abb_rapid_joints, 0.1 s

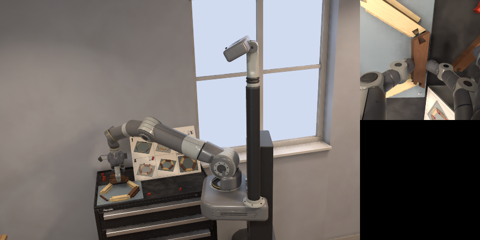R joints 11 65 -38 57 14 77 6, 703 -361 62, 3 -6 -100, 31 -95 6, 18, tips 0 -21 175, 30 96 176, 0 20 178, -30 95 176. Torso joints 893. Base. Camera 15 1476 1007, 15 -94 -30, -99 -13 -7
MoveAbsJ [11.3,65.1,-37.9,56.8,13.8,76.8,6.2], vmax, fine, tool0;
g_MoveTo 17.9;
Set_thumb [0.0,-20.9,175.5];
Set_index [30.3,95.7,175.8];
Set_middle [0.0,20.4,177.8];
Set_ring [-30.3,95.1,175.9];
Set_torso [892.7];
Set_base [0.0,0.0,0.0];

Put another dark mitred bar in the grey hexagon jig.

MoveAbsJ [10.8,65.2,-37.7,58.1,14.6,74.7,6.8], vmax, fine, tool0;
g_MoveTo 3.5;
Set_thumb [0.0,-13.3,172.8];
Set_index [30.3,95.4,176.0];
Set_middle [0.0,8.4,173.8];
Set_ring [-30.3,94.8,176.1];
